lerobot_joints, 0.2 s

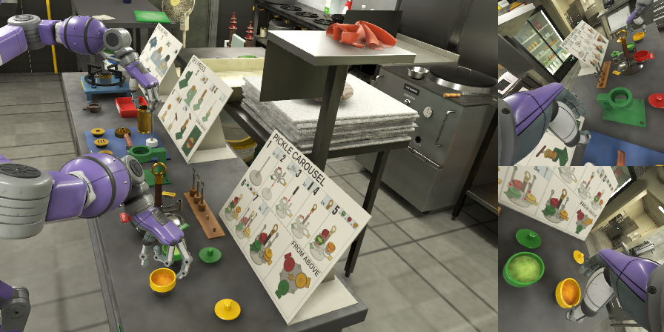R joints 130 69 -126 122 -134 88 -84, 440 -380 75, -14 -22 -97, 76 -65 4, 72, tips 15 3 125, 24 91 126, 6 91 125, -10 40 66. L joints 127 62 -99 97 107 -56 -16, 538 222 202, 0 0 -100, -66 75 -1, 33, tips 15 -23 124, 24 -70 125, 6 -70 125, -10 -40 66. Torso joints 450. Base. Camera 250 -1068 748, 41 77 -49, 90 -42 11
{"right_j1.pos": 129.9, "right_j2.pos": 69.2, "right_j3.pos": -125.6, "right_j4.pos": 122.1, "right_j5.pos": -134.4, "right_j6.pos": 87.9, "right_j7.pos": -83.9, "right_grip.pos": 75, "right_thumb_x.pos": 15.2, "right_thumb_y.pos": 3.3, "right_thumb_z.pos": 124.6, "right_index_x.pos": 23.8, "right_index_y.pos": 90.7, "right_index_z.pos": 125.6, "right_middle_x.pos": 5.9, "right_middle_y.pos": 90.8, "right_middle_z.pos": 125.4, "right_ring_x.pos": -10.0, "right_ring_y.pos": 40.1, "right_ring_z.pos": 65.8, "left_j1.pos": 127.5, "left_j2.pos": 61.7, "left_j3.pos": -99.1, "left_j4.pos": 97.4, "left_j5.pos": 106.6, "left_j6.pos": -56.0, "left_j7.pos": -16.2, "left_grip.pos": 34, "left_thumb_x.pos": 14.8, "left_thumb_y.pos": -22.8, "left_thumb_z.pos": 124.0, "left_index_x.pos": 23.7, "left_index_y.pos": -70.5, "left_index_z.pos": 125.3, "left_middle_x.pos": 6.0, "left_middle_y.pos": -70.4, "left_middle_z.pos": 125.4, "left_ring_x.pos": -9.9, "left_ring_y.pos": -40.2, "left_ring_z.pos": 65.8, "t1.pos": 450.2, "forward.pos": 0.0, "left.pos": 0.0, "turn_left.pos": 0.0}

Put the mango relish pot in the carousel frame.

{"right_j1.pos": 126.7, "right_j2.pos": 68.0, "right_j3.pos": -126.3, "right_j4.pos": 120.8, "right_j5.pos": -136.7, "right_j6.pos": 86.0, "right_j7.pos": -81.4, "right_grip.pos": 76, "right_thumb_x.pos": 15.2, "right_thumb_y.pos": 3.1, "right_thumb_z.pos": 124.5, "right_index_x.pos": 23.8, "right_index_y.pos": 90.4, "right_index_z.pos": 125.6, "right_middle_x.pos": 5.9, "right_middle_y.pos": 90.9, "right_middle_z.pos": 125.4, "right_ring_x.pos": -10.0, "right_ring_y.pos": 40.4, "right_ring_z.pos": 65.5, "left_j1.pos": 127.5, "left_j2.pos": 61.7, "left_j3.pos": -99.1, "left_j4.pos": 97.4, "left_j5.pos": 106.6, "left_j6.pos": -56.0, "left_j7.pos": -16.2, "left_grip.pos": 34, "left_thumb_x.pos": 14.9, "left_thumb_y.pos": -22.4, "left_thumb_z.pos": 124.2, "left_index_x.pos": 23.6, "left_index_y.pos": -70.6, "left_index_z.pos": 125.5, "left_middle_x.pos": 6.0, "left_middle_y.pos": -70.3, "left_middle_z.pos": 125.4, "left_ring_x.pos": -9.8, "left_ring_y.pos": -40.2, "left_ring_z.pos": 65.9, "t1.pos": 450.2, "forward.pos": 0.1, "left.pos": 0.0, "turn_left.pos": 0.0}
